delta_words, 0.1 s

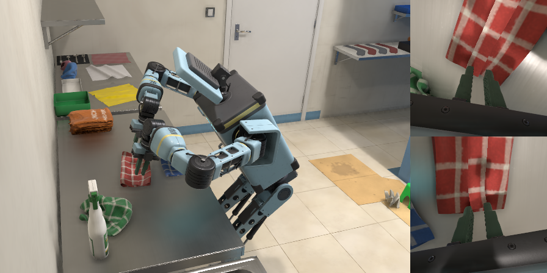R -284 930 1673, -30 95 -11, -87 -32 -37, 19. L -240 930 1449, -30 95 -12, 88 32 35, 18. Base. Camera 1887, 2 46 89, 100 -3 0

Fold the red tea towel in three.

R left 5 up 7 near 3 tipaway 2 tipright 5 close 16 L left 7 up 8 near 1 tipaway 2 tipright 5 close 15 B500500500
